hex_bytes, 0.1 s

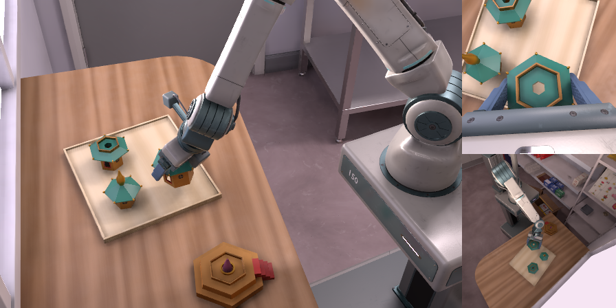R -127 901 884, -38 86 33, 67 1 74, 90. Camera 1805, 0 70 71, 100 1 0

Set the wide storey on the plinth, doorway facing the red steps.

7D17EB7D987B7F272A3D4
